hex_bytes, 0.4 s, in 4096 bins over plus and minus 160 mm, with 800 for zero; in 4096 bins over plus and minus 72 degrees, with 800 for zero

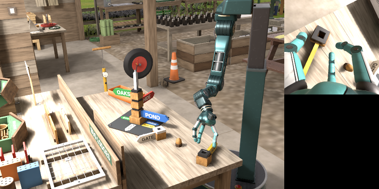R 257 797 1303, -39 76 -52, -81 -1 59, 65, tips 0 -79 152, 19 11 152, -18 10 152. Base. Camera 892, -2 38 93, 100 5 0

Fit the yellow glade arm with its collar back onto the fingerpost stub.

7FF7988588138097EE8F9800800800800800800800800800800800800
